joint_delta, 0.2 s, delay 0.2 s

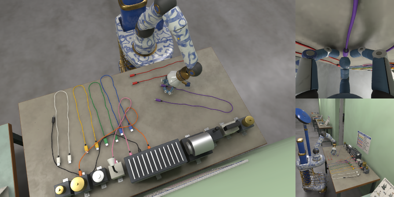R joints -9 22 9 117 -27 70 93, 378 -3 12, -26 -48 -84, 56 -78 27, 28, tips 0 -23 132, 20 12 132, 17 -10 96. Torso joints 402. Base. Camera 861 -294 1086, -37 16 -92, 34 94 2

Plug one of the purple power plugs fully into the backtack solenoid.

R499507499502498491504498t500501502i495497501m501500500 B500500500
